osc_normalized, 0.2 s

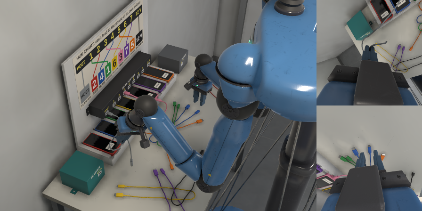R 370 -344 849, 0 0 -100, -97 23 0, 26. L 468 202 1054, 47 -1 -88, -63 -71 -32, 3. Base. Camera -89 1055 2106, 33 -68 -66, -90 -44 1

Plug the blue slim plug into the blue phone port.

[0.009, 0.032, -0.088, 0.000, 0.000, -0.053, 0.44, 0.000, 0.000, 0.000, 0.000, 0.000, 0.000, 0.89, 0.000, 0.000, 0.000]
